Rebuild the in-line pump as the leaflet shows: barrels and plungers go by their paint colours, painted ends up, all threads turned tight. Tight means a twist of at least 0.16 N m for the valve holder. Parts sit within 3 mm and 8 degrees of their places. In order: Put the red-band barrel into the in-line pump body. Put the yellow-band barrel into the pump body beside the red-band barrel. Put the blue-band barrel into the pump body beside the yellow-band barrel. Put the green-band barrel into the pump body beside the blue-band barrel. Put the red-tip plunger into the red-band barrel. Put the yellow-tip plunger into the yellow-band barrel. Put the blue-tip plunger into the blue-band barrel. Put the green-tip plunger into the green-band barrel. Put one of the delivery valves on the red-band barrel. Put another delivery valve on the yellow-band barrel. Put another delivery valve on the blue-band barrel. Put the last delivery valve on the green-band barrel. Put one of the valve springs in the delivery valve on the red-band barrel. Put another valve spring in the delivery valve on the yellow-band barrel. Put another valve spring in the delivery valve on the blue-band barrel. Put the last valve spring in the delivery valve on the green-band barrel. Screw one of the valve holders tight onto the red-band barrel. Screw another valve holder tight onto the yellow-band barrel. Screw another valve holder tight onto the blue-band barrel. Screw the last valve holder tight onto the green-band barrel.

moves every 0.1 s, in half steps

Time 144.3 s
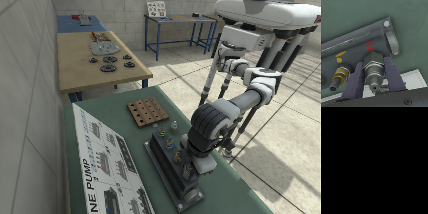C540 R533616309499600499535499406032e599565370

R498500500500606500500
R498500500500608500500
R498500500500608500500
R498500500500606500500
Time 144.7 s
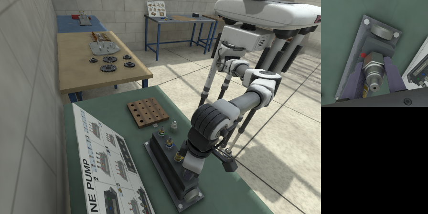C540 R533616309499600499448499415032e599566369

R498500500500606500500
R498500500500608500500
R498500500500608500500
R498500500500606500500
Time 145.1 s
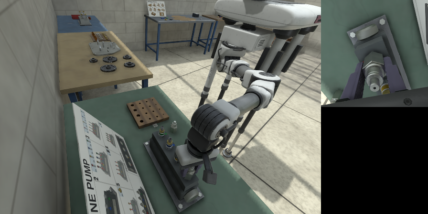C540 R533616308499600499402499478032e599567369

R498500500500606500500
R498500500500606500500
R498500500500590500500
R498500500500550500500
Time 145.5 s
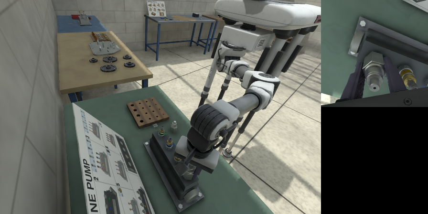C540 R533616308499600499411499545032e599569369

hold
hold
R500500500500500500500
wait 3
R500500500500500500512
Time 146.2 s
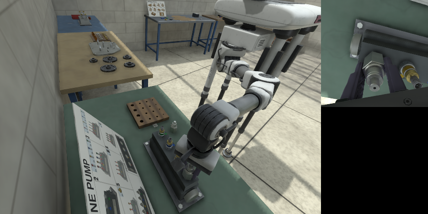C540 R533616308499600499418500557032e599569369

hold
hold
hold
R500500500500498500500
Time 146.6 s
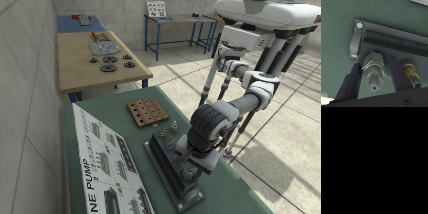C540 R533616308499600499418500557044e599569369

R500500500500470500500
R500500500500428500500
R500500500500402500500
R500500500500394500500
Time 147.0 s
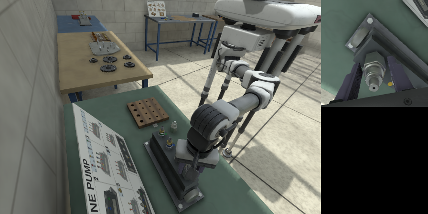C540 R533616309499600499401499515044e599568369

R500500500500394500500
R500500500500394500500
R500500500500392500500
R500500500500392500500
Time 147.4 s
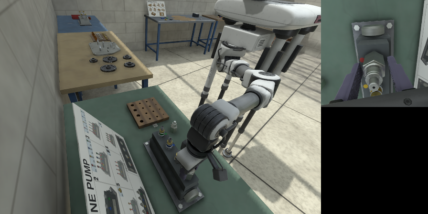C540 R533616309499600499427499431044e599567369

R500500500500394500500
R500500500500394500500
R500500500500392500500
R500500500500392500500
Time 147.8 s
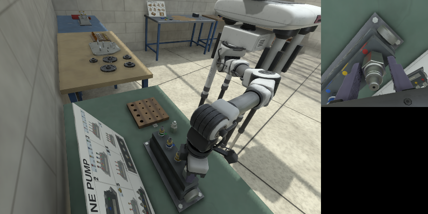C540 R533616309499600499489499401044e599566370

R500500500500394500500
R500500500500394500500
R500500500500394500500
R500500500500392500500
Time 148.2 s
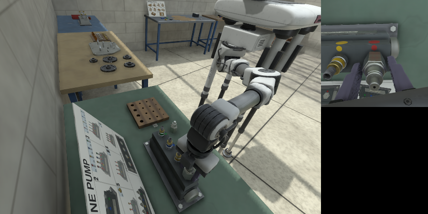C540 R533616309499600499571500430044e599564370

R500500500500392500500
R500500500500394500500
R500500500500394500500
R500500500500394500500
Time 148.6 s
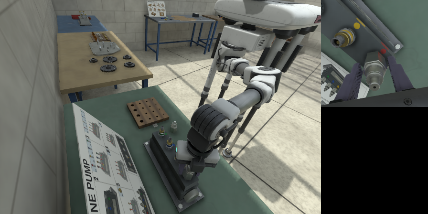C540 R533616308499600499600501503044e599563370

R500500500500394500500
R500500500500392498500
R500500500500392498500
R500500500500394500500
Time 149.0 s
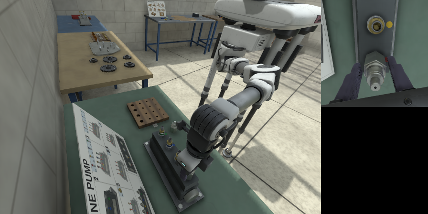C540 R533616308499600500567501574044e598561371

R500500500498394500500
R500500500500394500500
R500500500500420500500
R500500500500464500500
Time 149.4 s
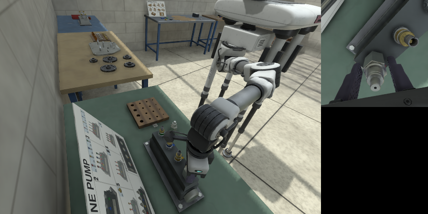C540 R533616308499600499508501600044e598559371

R500500502500492500500
hold
R500500500500500500476
hold
hold
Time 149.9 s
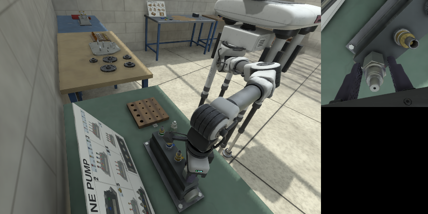C540 R533616309499600499507501600040e598559371

hold
hold
R500500500500528500500
R500500500500572500500
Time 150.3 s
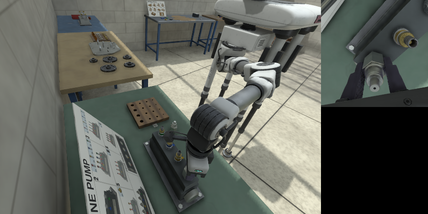C540 R533616309499600499515501599032e598559371

R500500500500600500500
R500500498500606500500
R500500498500606500500
R500500498500606500500
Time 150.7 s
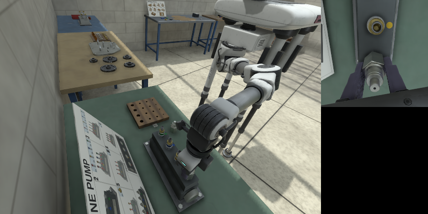C540 R533616309499600499580501560032e598561371

R500500498500608500500
R500500498500608500500
R498500498500608500500
R498500498500606500500
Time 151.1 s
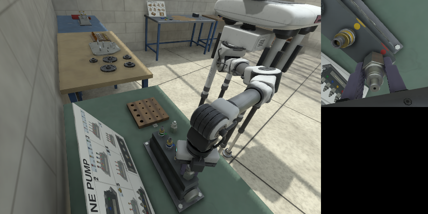C540 R533616309499600499599501484032e599563370

R498500498500606500500
R498500498500608500500
R498500498500608500500
R498500498500606500500
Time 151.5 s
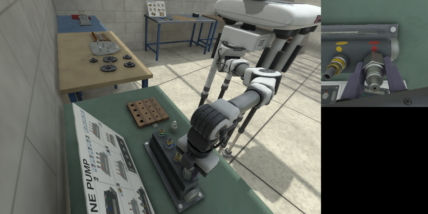C540 R533616309499600499557500418032e599565370

R498500500500606500500
R498500500500608500500
R498500500500608500500
R498500500500608500500
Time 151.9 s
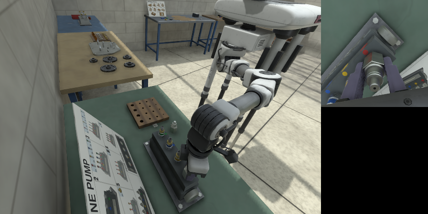C540 R533616309499600499480499402032e600566369

R498500500500608500500
R498500500500606500500
R498500500500606500500
R498500500500608500500
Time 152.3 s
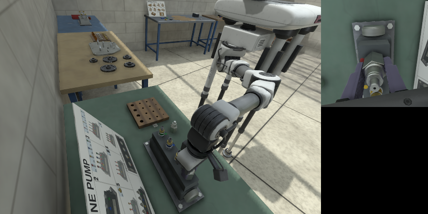C540 R533616308499600499416499446032e599568369

R498500500500608500500
R498500500500608500500
R498500500500606500500
R498500500500606500500
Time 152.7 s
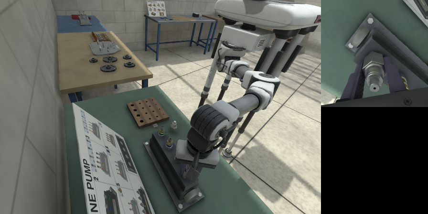C540 R533616308499600499403499524032e599569369

R498498500500580500500
R498498500500536500500
hold
hold
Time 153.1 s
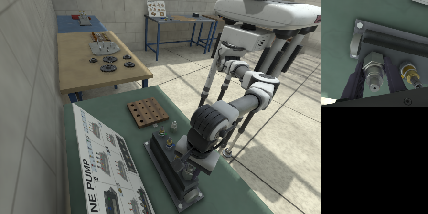C540 R533616308499600499418500557032e599569369

R500498500500500500512
hold
hold
hold
R500502500500488500500
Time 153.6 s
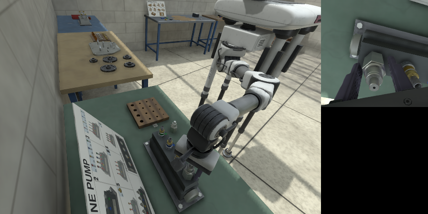C540 R533616309499600499418500557044e599569369

R500502500500450500500
R500500500500414500500
R500498500500396500500
R500500500500392500500
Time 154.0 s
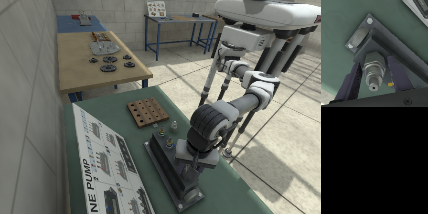C540 R533616309499600499400499506044e599568369

R500500500500394500500
R500500500500394500500
R500500500500392500500
R500500500500392500500
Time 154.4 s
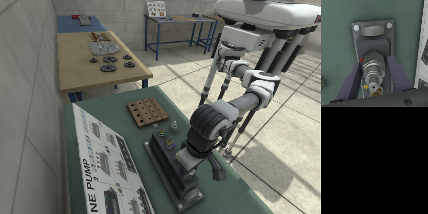C540 R533616309499600499427499432044e599567369

R500500500500394500500
R500500500500394500500
R500500500500394500500
R500500500500392500500
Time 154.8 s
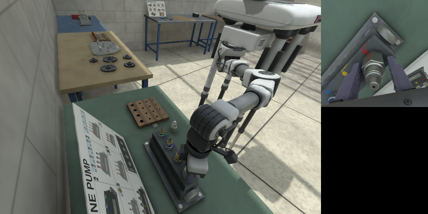C540 R533616309499600499498499400044e599566369

R500500500500392500500
R500500500500394500500
R500500500500394500500
R500500500500394500500
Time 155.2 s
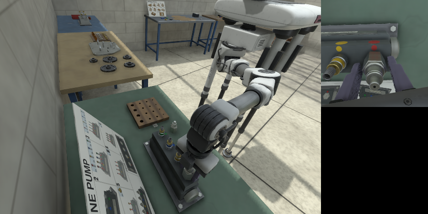C540 R533616309499600499564500423044e599565370

R500500500500392500500
R500500500500392500500
R500500500500394500500
R500500500500394500500
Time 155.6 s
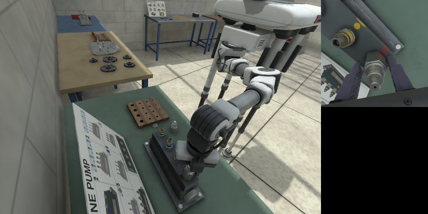C540 R533616309499600500600501503044e599563370

R500500500500394500500
R500500500500394498500
R502500500500392498500
R500500500500392500500
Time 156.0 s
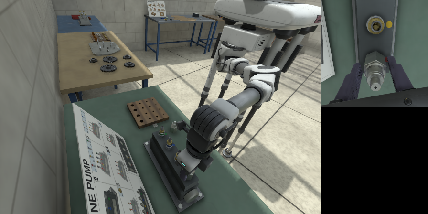C540 R533616308499600500567501574044e598561371

R500500500500394500500
R500500500500404500500e495486503
R500500500500442500500
R500500500500480500500
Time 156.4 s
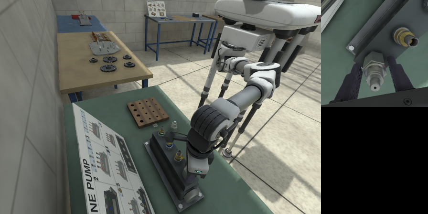C540 R533616308499600499509501600044e598559371

R500500500
hold
R500500500500502500476
hold
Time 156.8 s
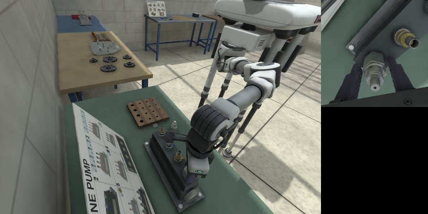C540 R533616308499600499508501600044e598559371

hold
hold
hold
hold
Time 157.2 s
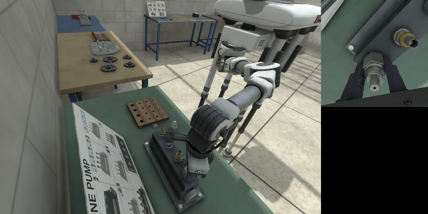C540 R533616309499600500508500600032e598559371

R500500500500510500500
R500500500500548500500
R500500500500586500500
R500500500500604500500
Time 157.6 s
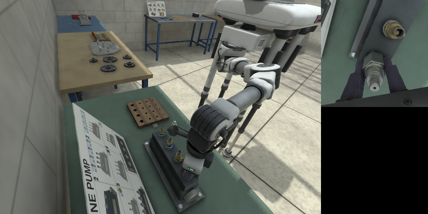C540 R533616309499600500550501587032e598560371

R500500500500606500500
R500500500500606500500
R500500498500608500500
R500500498500608500500
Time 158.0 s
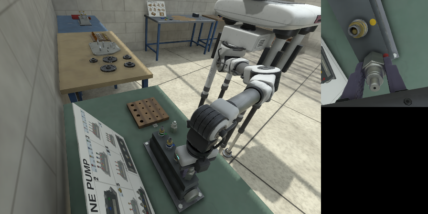C540 R533616309500600499597501524032e598562370

R498500500500606500500
R498500500500606500500
R498500500500606500500
R498500498500606500500
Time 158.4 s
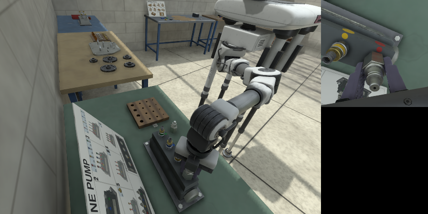C540 R533617309500600499585500447032e599564370

R498500498500608500500
R498500500500608500500
R498500500502606500500
R498500500502606500500
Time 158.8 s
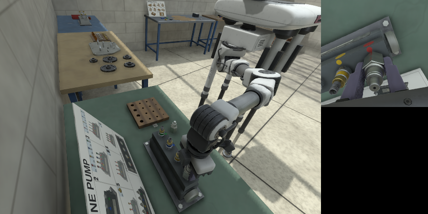C540 R533617309500600499521499402032e599565370

R498500500500608500500
R498500500500608500500
R498500500502606500500
R498500500502606500500
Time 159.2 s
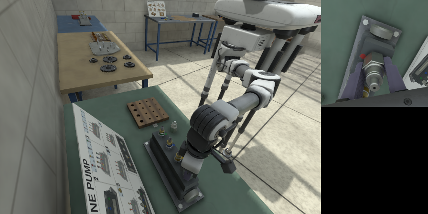C540 R533617309500600499444499417032e599567369

R498500500500608500500
R498500500502608500500
R498500500502604500500
R498500500500592500500
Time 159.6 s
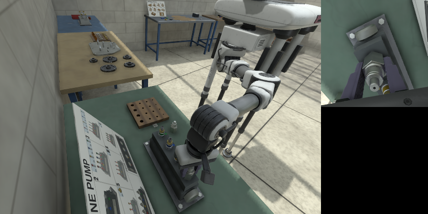C540 R533617309499600499402499481032e599568369

R498500500500578500500
R498500500500562500500
R498500500500550500500
R498500500500538500500
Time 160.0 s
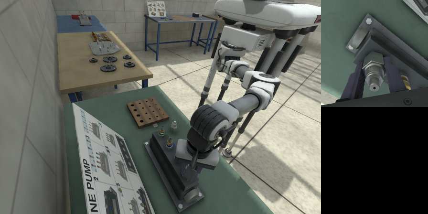C540 R533617309499600499403499524032e600569369

R498500500500526500500
R498500500500514500500
hold
hold
R498500500500500500517
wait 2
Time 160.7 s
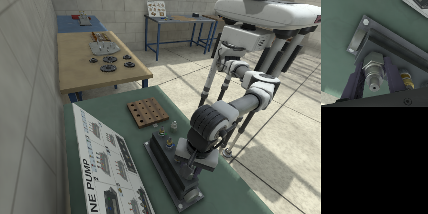C540 R533617309499600499405500532032e600569369

hold
hold
R500500500
R502496500
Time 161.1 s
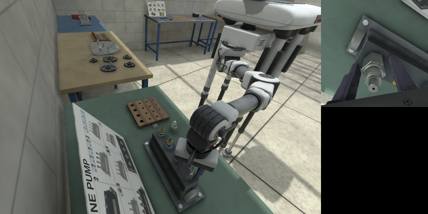C540 R533617308499600499405500532049e599569369

R500486500
R500472500
R500454502
R503446505500498500500
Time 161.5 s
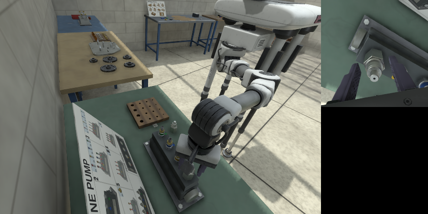C540 R533611309499600499405499532049e599566370

R509456516500488500500
R515472526500476500500
R520486531500468500500
R521494534500464500500
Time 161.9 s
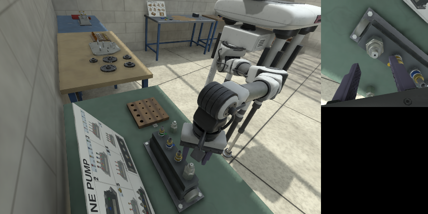C540 R535604313499600499402499520049e604562370

R521500535502464500500
R518502537502464500500
R518504537500462500500
R521506535500462500500
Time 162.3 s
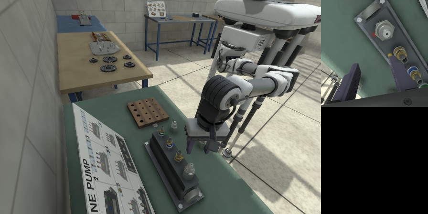C540 R540604322499600499401499489049e614560371

R521508535502464500500
R521508535502464500500
R521510535500464500500
R519510535500464500500
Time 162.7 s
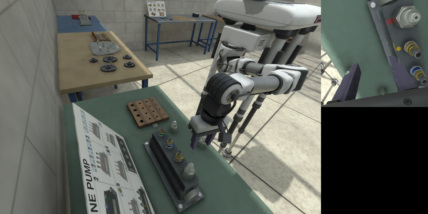C540 R544606329499600499407499462049e623559373

R519510533502462500500
R519512533502462500500
R519514535500464498500
R519514535500464498500
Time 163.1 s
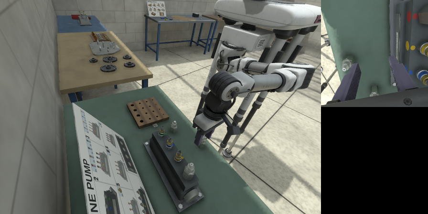C540 R548609337500600499422499438049e629558375

R519514533500462500500
R519516533502462500500
R519516533502464500500
R519516533500464500500
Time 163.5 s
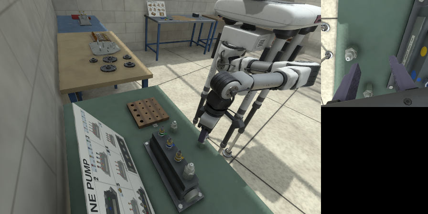C540 R553613344500600500442500418049e636556378

R517518533500464500500
R518518531500464500500
R518520531500464500500
R518522531500462500500e521488515
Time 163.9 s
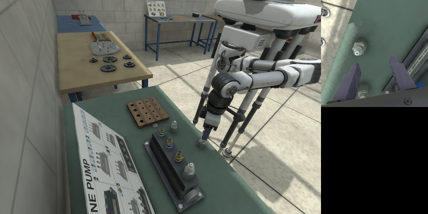C540 R556617351500600499467499406049e641555381

R518524529502462500500e519488515
R514526528502464500500
R513530525500468500500
R512532519500476500500
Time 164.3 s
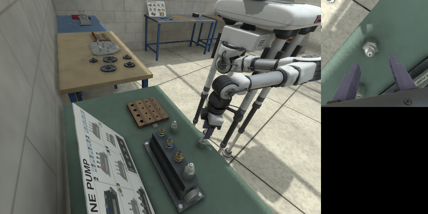C540 R560623357500600499494499400049e645553384

R508528510500486500500
R501522504
hold
hold
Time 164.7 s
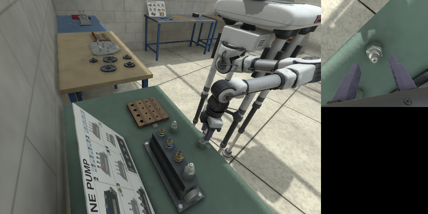C540 R561628359500600500500500400049e645555383

hold
R500510500
R502522500
R502538500
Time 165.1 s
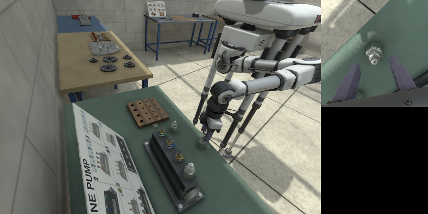C540 R561630359500600499500499400049e645556383

R500550498500498500500
R500554500
R500550500
R500536500
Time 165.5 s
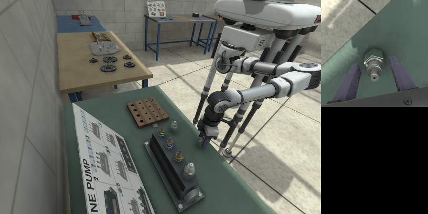C540 R561641359500600500501500400049e645561381

R500520500
R500508500
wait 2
R500500500500500500471
hold
